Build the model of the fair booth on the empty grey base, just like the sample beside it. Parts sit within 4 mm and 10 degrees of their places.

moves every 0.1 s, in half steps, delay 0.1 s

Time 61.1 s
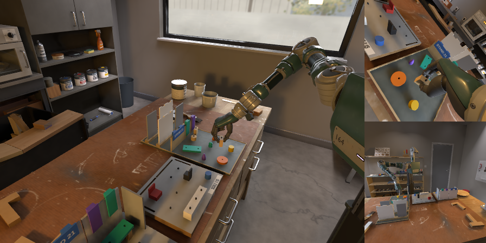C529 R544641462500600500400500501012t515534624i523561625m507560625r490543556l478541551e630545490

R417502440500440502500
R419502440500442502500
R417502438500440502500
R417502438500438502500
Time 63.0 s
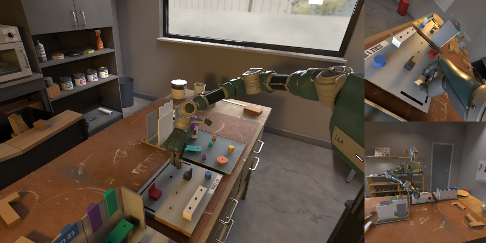C529 R497647429499600499458499409012t515534624i523561625m507560625r490543556l478541551e578575480

hold
hold
R502500498
R502504498500496500500
R502506496
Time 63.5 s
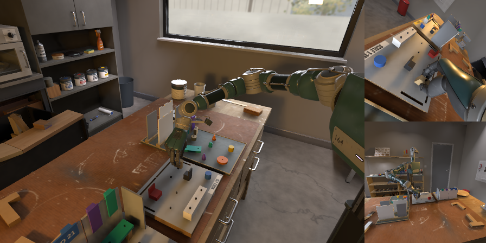C529 R497647429499600499459499409012t515534624i523561625m507560625r490543556l478541551e578575479

R502508496
R502508498
R504508498
R504506498
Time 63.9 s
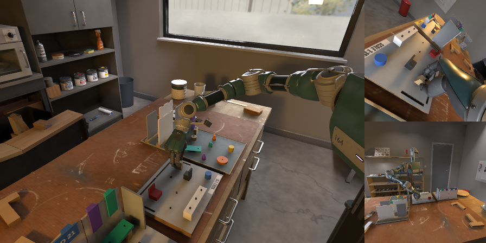C529 R497649429499600499459499409012t515534624i523561625m507560625r490543556l478541551e578576479

hold
hold
hold
R502500498
R500504498500498498500
